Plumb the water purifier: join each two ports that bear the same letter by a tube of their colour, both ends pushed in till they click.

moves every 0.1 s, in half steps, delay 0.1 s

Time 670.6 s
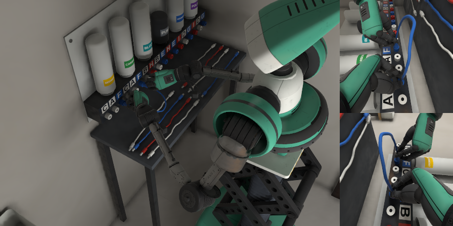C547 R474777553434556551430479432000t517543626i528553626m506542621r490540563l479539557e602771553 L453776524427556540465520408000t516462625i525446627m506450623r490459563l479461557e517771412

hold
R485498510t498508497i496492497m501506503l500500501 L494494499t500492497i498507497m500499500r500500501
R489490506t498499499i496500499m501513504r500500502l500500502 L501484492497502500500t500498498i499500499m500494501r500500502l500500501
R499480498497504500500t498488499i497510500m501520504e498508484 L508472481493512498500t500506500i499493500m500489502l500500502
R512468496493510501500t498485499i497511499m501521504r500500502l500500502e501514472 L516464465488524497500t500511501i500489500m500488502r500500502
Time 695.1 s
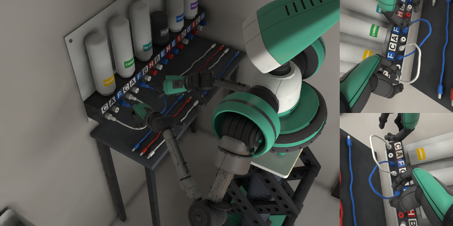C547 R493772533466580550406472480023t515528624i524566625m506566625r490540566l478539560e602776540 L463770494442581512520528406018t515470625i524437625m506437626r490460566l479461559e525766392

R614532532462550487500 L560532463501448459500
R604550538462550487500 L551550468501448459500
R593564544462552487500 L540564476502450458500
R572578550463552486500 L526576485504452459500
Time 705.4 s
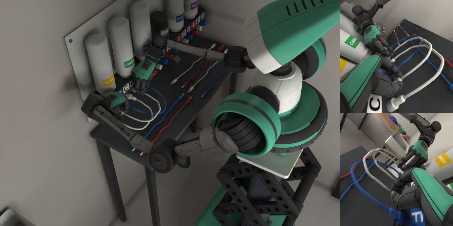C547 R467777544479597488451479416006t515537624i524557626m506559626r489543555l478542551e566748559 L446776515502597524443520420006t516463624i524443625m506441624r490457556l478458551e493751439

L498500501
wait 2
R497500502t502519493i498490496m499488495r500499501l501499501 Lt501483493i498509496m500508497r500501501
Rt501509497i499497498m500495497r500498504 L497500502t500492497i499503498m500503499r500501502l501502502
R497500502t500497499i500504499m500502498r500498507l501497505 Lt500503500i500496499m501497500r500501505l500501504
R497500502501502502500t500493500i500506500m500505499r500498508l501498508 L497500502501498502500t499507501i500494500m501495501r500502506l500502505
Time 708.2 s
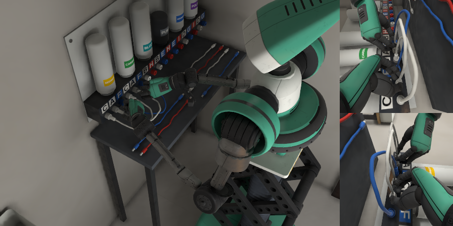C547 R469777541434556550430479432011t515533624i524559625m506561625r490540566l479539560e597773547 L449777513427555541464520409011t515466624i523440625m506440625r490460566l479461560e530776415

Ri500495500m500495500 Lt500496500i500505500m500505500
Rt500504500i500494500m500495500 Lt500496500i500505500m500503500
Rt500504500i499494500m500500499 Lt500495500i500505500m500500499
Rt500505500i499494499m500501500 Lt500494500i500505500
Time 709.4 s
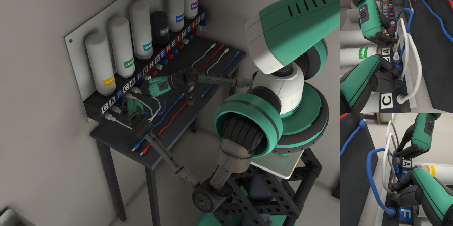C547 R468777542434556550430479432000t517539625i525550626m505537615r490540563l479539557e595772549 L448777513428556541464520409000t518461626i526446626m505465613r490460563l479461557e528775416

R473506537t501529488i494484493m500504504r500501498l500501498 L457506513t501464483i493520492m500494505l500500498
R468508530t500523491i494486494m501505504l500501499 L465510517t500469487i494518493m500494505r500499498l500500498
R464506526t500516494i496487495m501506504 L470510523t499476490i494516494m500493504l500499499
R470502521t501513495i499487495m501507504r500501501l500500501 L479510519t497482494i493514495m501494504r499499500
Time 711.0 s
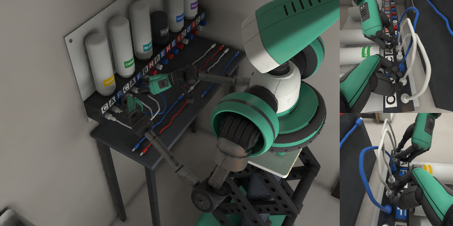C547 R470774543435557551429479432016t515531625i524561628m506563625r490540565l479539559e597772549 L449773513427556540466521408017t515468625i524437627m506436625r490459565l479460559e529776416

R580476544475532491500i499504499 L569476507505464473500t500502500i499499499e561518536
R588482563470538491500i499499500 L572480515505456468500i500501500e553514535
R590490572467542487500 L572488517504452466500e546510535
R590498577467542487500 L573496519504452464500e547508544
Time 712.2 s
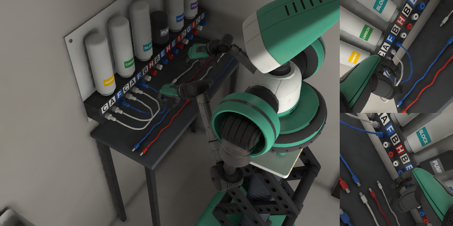C547 R525774582490595530404484521024t515527625i523566625m506566625r490540566l479539559e617777539 L494772519469595494568518429023t515472625i523434625m506434625r490460566l478461560e545779436

R583508570470538488500 L563508512504458466500e478490540
R566506555477530490500 L547506509503466475500e483492531
R543506535485520494500 L529504505502478483500e488494520
L514502502
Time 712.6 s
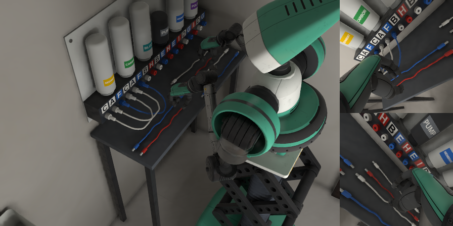C547 R540776594502599511411497545024t515527625i523566625m506566625r490540566l479539559e617776541 L506774521491599492587504451023t515472625i523434625m506434625r490460566l478461560e541778444

hold
R500498500 L500500500
hold
hold
R500500500499500498500
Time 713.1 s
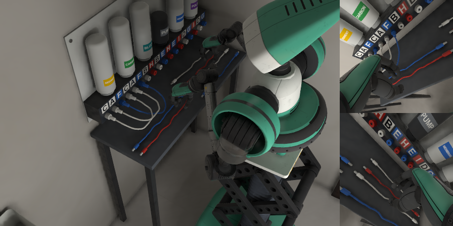C547 R542776595503599510412498547024t515527625i523566625m506566625r490540566l479539559e617776541 L507774521493599492588502452023t515472625i523434625m506434625r490460566l478461560e540777445

B501497499
B502487494
B504473486
B506460478
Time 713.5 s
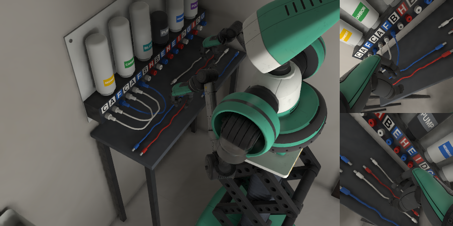C547 R543775596504599510412499548024t515527625i523566625m506566625r490540566l479539559e618776543 L508774522494599492588502452023t515472625i523434625m506434625r490460566l478461560e541777447

B508450473
B509444470
B509442469
B508446471
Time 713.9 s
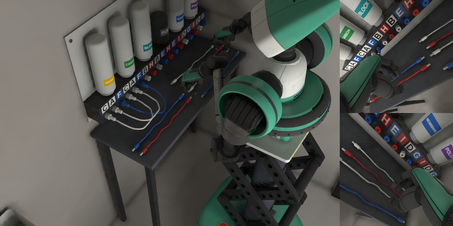C547 R560776617504600509416499554024t515527625i523566625m506566625r490540566l479539559e631776557 L520775545493599492584502446023t515472625i523434625m506434625r490460566l478461560e548777467

B507453475
B506464480
B504477487
hold
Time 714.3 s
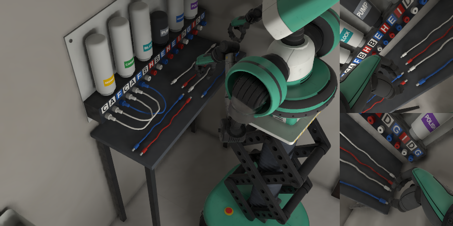C547 R580776637505600508420499560024t515527625i523566625m506566625r490540566l479539559e646776572 L535774568492599492580502440023t515472625i523434625m506434625r490460566l478461560e556777488

hold
hold
hold
hold
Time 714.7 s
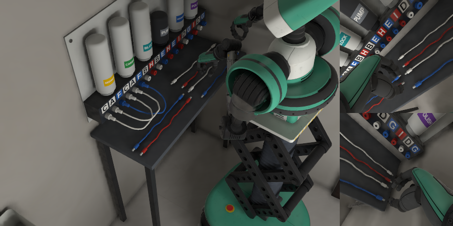C547 R582776637505600509420499560024t515527625i523566625m506566625r490540566l479539559e648776573 L536774570492599493579502439023t515472625i523434625m506434625r490460566l478461560e557777490

hold
hold
hold
hold
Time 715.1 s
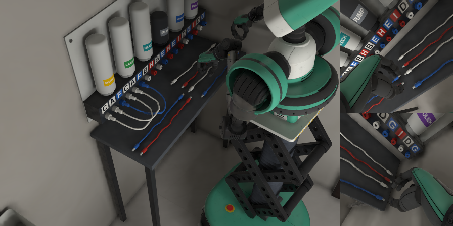C547 R582776638505600508420499560024t515527625i523566625m506566625r490540566l479539559e648776573 L536775571492599493579502439023t515472625i523434625m506434625r490460566l478461560e557777490

hold
R486514511 L484516512501500502500e471498495
R470532523 L467536523502500503500e459498489
R458562530 L453568531505500506500e467500477
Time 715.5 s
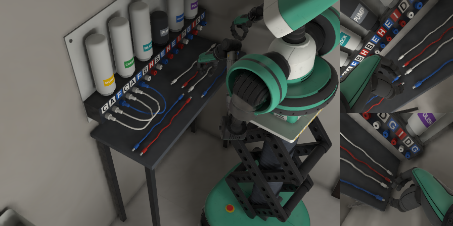C547 R581777639505600509420499560024t515527625i523566625m506566625r490540566l479539559e648776574 L536775571492599493579502439023t515472625i523434625m506434625r490460566l478461560e556777490

R455584533 L450588537506500508500e479502473
R454590536503502500500 L443590544506500508500e455494482
R449582542 L432576553506500508500e422480500
R432558553 L414552565507500505500e406464523
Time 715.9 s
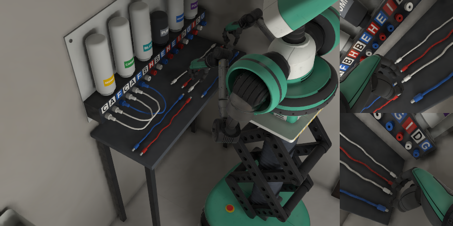C547 R573791645505599508421499561024t515527625i523566625m506566625r490540566l479539559e644776574 L525791579487599496579508439023t515472625i523434625m506434625r490460566l478461560e548777486

R416536561 L402534569505500503500e427462540
R420518557 L411518562e456470542
R441512541 L436512545e479480534
R469502522 L469504525
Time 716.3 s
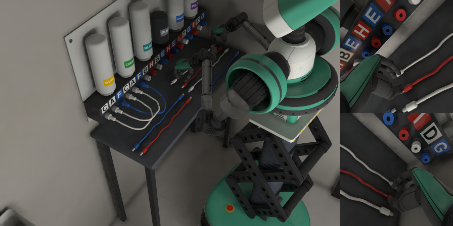C547 R558801656506599509421499561024t515527625i523566625m506566625r490540566l479539559e632773581 L507799591484599498579511440023t515472625i523434625m506434625r490460566l478461560e534770493

hold
L500498500
R500500497
hold
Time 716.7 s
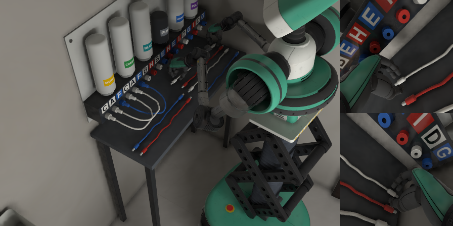C547 R554801659505599509421498561024t515527625i523566625m506566625r490540566l479539559e629772583 L503800594484599499579512440023t515472625i523434625m506434625r490460566l478461560e533769495

hold
R492506506 L494504505506500508500
R487514513 L487510510510500513500
R487518510 L487518510504500505500
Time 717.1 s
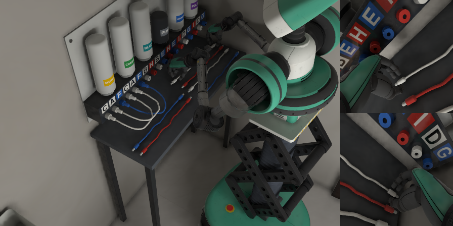C547 R553802659505599509421498561024t515527625i523566625m506566625r490540566l479539559e629772584 L503800595483598500579514440023t515472625i523434625m506434625r490460566l478461560e533769495

R494520505 L492520506493500491500
R498522501 L497522505485500481500
R501520502 L497522502484500480500
R500514500 L498516501489500486500
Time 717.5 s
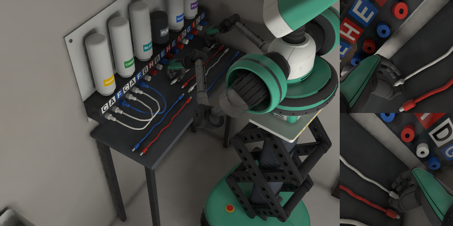C547 R552806661505599509421498561024t515527625i523566625m506566625r490540566l479539559e627772584 L501804596486599498579510440023t515472625i523434625m506434625r490460566l478461560e533768497

R500508500e509498505 L500508500
Rt500501499e511498507 L500504500
L500504500
R500506500
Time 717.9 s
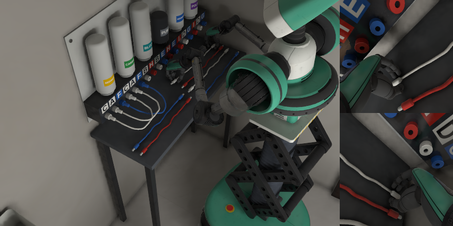C547 R552807661505599510421498561024t515527625i523566625m506566625r490540566l479539559e628771585 L501806596492599493580502439022t515472624i523434625m506434625r490460566l478461560e533766500

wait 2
Rt501504500i500495500m500495500 Lt500495500i500505500m500505500
hold
Rt500504500i500495500m500495500 Li500505500m500505500
Rt500503501i500494500m500495500 Lt500495500i500505500m500505500
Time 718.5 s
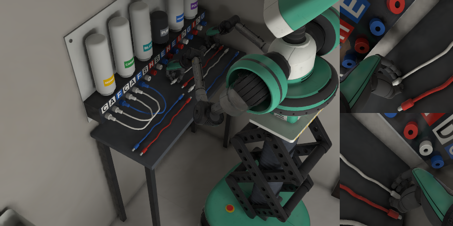C547 R552807661505599510421498561018t515530624i524564626m506563626r490540566l479539559e628771585 L501806596492599493580502439017t515469625i524437626m506438625r490460566l478461560e533767500

Rt500503501i500493500m500495500 Lt500495500i500506500m500505500
Rt500504500i500493499m500495500 Lt500498500i500506500m500503500
Rt500501500i500492499 Lt500501499i500507499m500500499
Ri500493499m500500499 Li500507499
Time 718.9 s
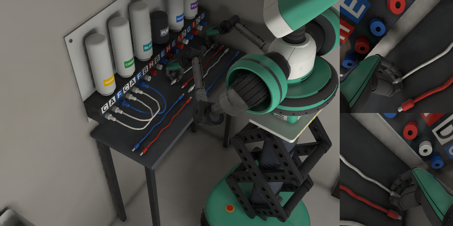C547 R552807661505599510421498561010t515533625i524558626m506558626r490540566l479539559e628771585 L501806596492599493580502439009t515466625i524442626m506441626r490460566l478461560e533767500

Rt501506498i499497499m500496498 Lt501490497i499504498m500505498l501500499
Rt501515495i498494497m500492496r500500498l500500498 Lt502480494i498506497m500509497r500500497l501500497
Rt502523492i497491496m499489495r500500497l501500497 Lt503475492i497509496m499511496
Rt502524492i498489496m499489495 Lm499511495r500500497
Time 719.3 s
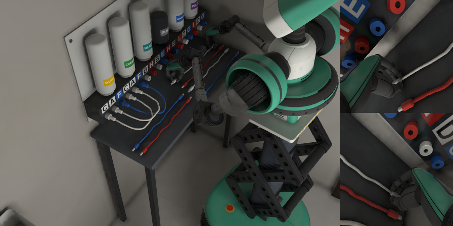C547 R551807661505599510421498561008t515533624i524555626m506557625r490540566l478539559e628771585 L501806596492599493580502439007t515466624i524444625m506442625r490460565l479461559e533767500

R506502498r500500497l501501497 L503500498r500500497l501499497
R512492493r500500497 L509490493
R520472487m500488495l500500498 L519470485r500500497e487500487
R531444481t502523491r500500497l500500498 L530442479r500499497l500500498e473492485
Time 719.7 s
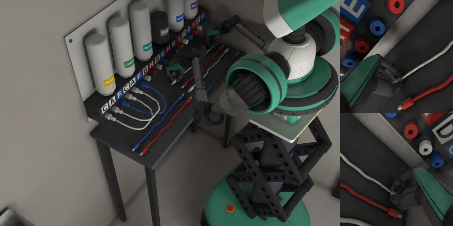C547 R552807660505599510421498561006t515535625i525555626m506557625r490540562l479540555e629772584 L502805596492599493580502439006t515464624i523443626m506442625r490460561l479460555e533767499

R531432478 L530432479e476490488
R523436484i497488495m499487494r500501497l500501498 L523438484r500499497l500500498
R514458492 L514458492
R506480498
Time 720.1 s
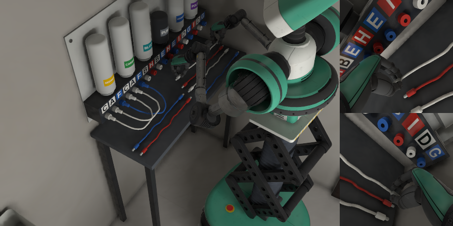C547 R558795656505599510421498561006t515535625i525555626m507557626r490540559l479540553e633772584 L507794592492599493580502439006t515464624i523443626m506442625r490459558l479460553e529766497

Rr499501499l500501498 L500494500r499499499l500499499
hold
hold
Rr500501499 L500500500r500498499l500499499
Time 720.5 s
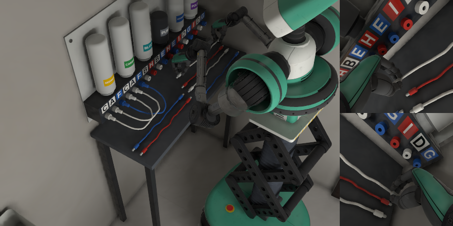C547 R559793656505599509421498561006t515535625i525555626m507557626r490542557l478542551e634772584 L508791592492599493580502439006t515464624i523443626m506442625r490458556l478459551e529765497

hold
hold
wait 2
R494492492500488503500 L495492491502512499500e480496480
R484486480500474503500 L488486479503524500500e466496460
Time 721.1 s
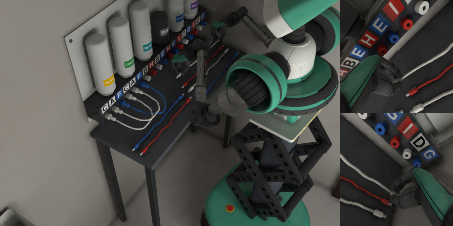C547 R559793656505599509421498561006t515535625i525555626m507557626r490542556l478542551e634772584 L508791592492599493579502439006t515464624i523443626m506442625r490457556l478458550e529765497

R471478459499458506500 L478478462506538501500e457496432
R458474439499448506500 L471474447506548501500
R444470422501442507500 L465470436508554501500
R435468411499440508500 L464470434508556501500
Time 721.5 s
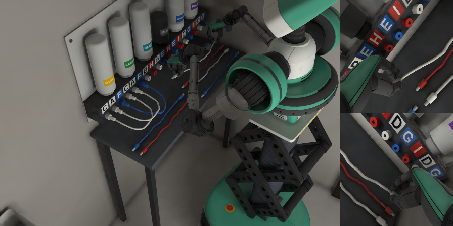C547 R552789647499600510406495534006t515535625i525555626m507557626r490542556l478542551e635772586 L503787584490599499559505420006t515464624i523443626m506442625r490457556l478458550e521765485

R429470403499440508500 L461470434508554501500
R427470400499442508500 L461470434507552502500
R426472396498444507500e456494499 L461470437507550502500
R426474396498446507500e449494497 L462472438506550501500
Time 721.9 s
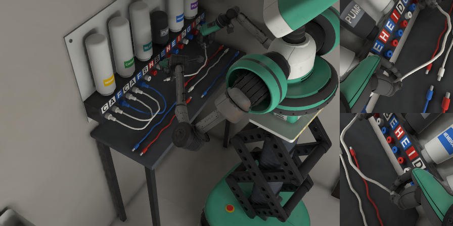C547 R537782628489599508401490494006t515535625i525555626m507557626r490542556l478542551e631770587 L496781571489599508526510404006t515464624i523443626m506442625r490457556l478458550e513759465

R424474397498448507500e451486505 L463472443507548499500
R425474398499448508500e456478519 L468474449507548499500
R425472398499448508500e458468530 L473474455506546501500
R425476398498448507500e448464528 L476476463506548501500
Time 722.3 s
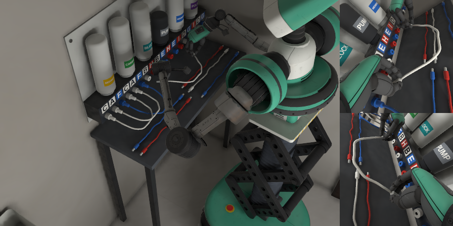C547 R522777606483598502410485458006t515535625i525555626m507557626r490542556l478542551e621768588 L489775560492598516492515401006t515464624i523443626m506442625r490457556l478458550e508749451

R420478400498448507500e440452534 L476478476506548501500
R416484403499446508500e433438537 L477486487507550499500
R416498419499448508500e426428532 L478496504507550499500
R421510438498452507500e421432509 L482510519506546501500
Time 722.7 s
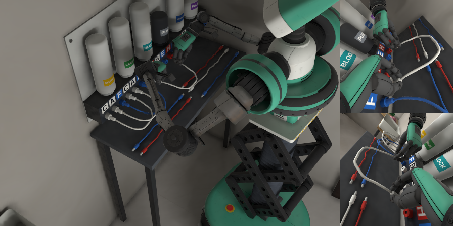C547 R506773586479598495433482428006t515535625i525555626m507557626r490542556l478542551e609758595 L484772556498598522460519410006t515464624i523443626m506442625r490457556l478458550e506746449

R442522464498468504500e437456491 L487522523504532502500
R466526486498482504500 L491528517503516500500
R488520497500494503500 L496520508501506502500
hold
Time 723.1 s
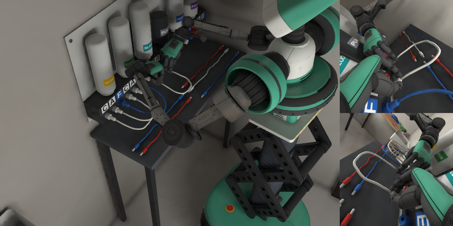C547 R495778579478597489449479416006t515535625i525555626m507557626r490542556l478542551e597748595 L481776560502597524444521420006t515464624i523443626m506442625r490457556l478458550e504748459

hold
hold
hold
R497496502501504502500 L497498502
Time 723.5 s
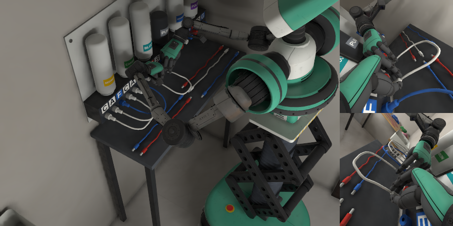C547 R495778579478597489449479416006t515535625i525555626m507557626r490542556l478542551e596748595 L482776560501597524443521420006t515464624i523443626m506442625r490457556l478458550e504748460

R494492502501506504500 L494498505
R492492503 L492498506
R491496505 L492500506
R489498506 L489498506
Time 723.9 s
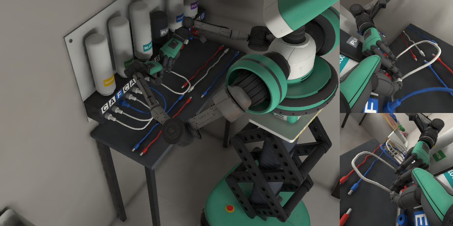C547 R494777580476597490448479417006t515535625i525555626m507557626r490542556l478542551e597749595 L480776561501597524443521420006t515464624i523443626m506442625r490457556l478458550e504748461

R489500506 L489498506
hold
hold
L498500501500500500500
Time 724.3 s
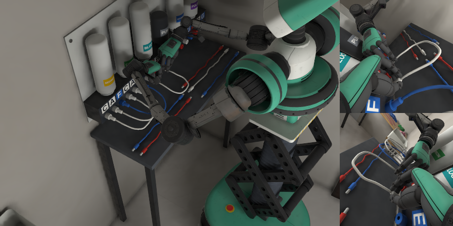C547 R492777580476597490448479417006t515535625i525555626m507557626r490542556l478542551e595747594 L479776562501597524443521420006t515464624i523443626m506442625r490457556l478458550e504748463

hold
hold
hold
R498500504 L496500501
R497500505 L494500502
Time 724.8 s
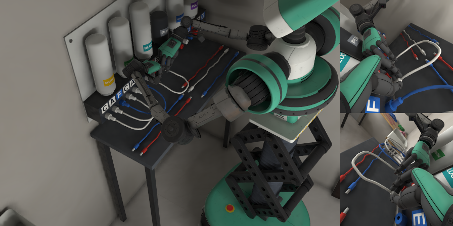C547 R492777580476597490448479417006t515535625i525555626m507557626r490542556l478542551e595747594 L479776562501597524443521420006t515464624i523443626m506442625r490457556l478458550e504748463

R495500507 L490500503
R492500509 L488500504
R491500512 L485500504
R490500513 L485500504
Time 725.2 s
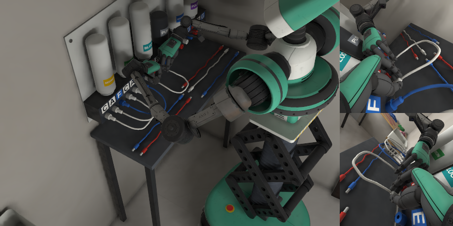C547 R492777581476597490448479417006t515535625i525555626m507557626r490542556l478542551e594747594 L478776562502597524443521421006t516464624i524443626m506442626r490457556l478458550e503748464

R491502507 L487502505
R489502506 L491502507
hold
R493500508 L490502503
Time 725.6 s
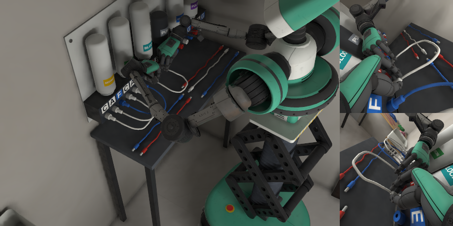C547 R491777582476597490448479417006t515535625i525555626m507557626r490542556l478542551e593746594 L477776563502597524443521421006t516463624i524443626m506442626r490457556l478458550e503747465

R497502502 L494502502
R499502498 L500500500
R499502498 L501500502
R499500498
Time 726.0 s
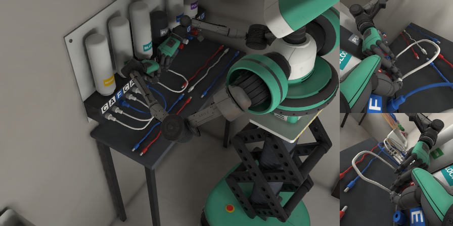C547 R491777582476597490448479417006t515535625i525555626m507557626r490542556l478542551e594746594 L478776563502597524443521421006t516464624i524443626m506442626r490457556l478458550e503747464

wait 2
R498500501t502521492i497491496m498489494l500500501 Lt502481493i498510496m500510495r500500501l500500501
R497500502t501511496i498498498m499496497r500498502 L496500501t501491497i499504498m500504498r500502503
Rt500499499i499505500m500504499r500499505l501498505 Lt500502499i500496499m500497499r500503505l501502505
R498500501501502502500t500495500i500508500m500506499r500498509l501497508 L497500500501498502500t499506500i500494499m500495499r500502509l501503508
